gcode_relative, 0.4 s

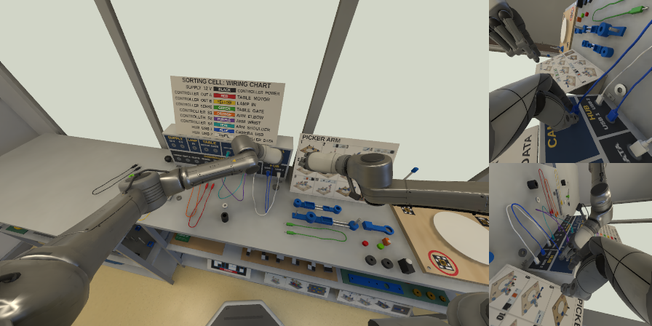R 593 -280 1043, 73 -14 -66, 24 97 6, 20, tips 14 26 134, 16 76 135, 7 47 80, -11 43 71. L 700 -162 966, 66 -22 -72, 30 95 -2, 2, tips 17 -38 134, 17 -64 136, 7 -49 67, -11 -46 60. Base. Camera 139 -6 1499, 72 -2 -70, -3 -100 0

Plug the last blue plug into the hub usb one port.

T1 G91 G1 X-0.4 Y0.3 Z0.3 A0.0 B0.0 C0.0 S19.5
T2 G91 G1 X-6.8 Y1.7 Z1.2 A0.0 B0.0 C0.0 S0.0
T2 M100 (thumb) -1.1 13.4 8.0
T2 M100 (index) -3.5 -13.5 8.9
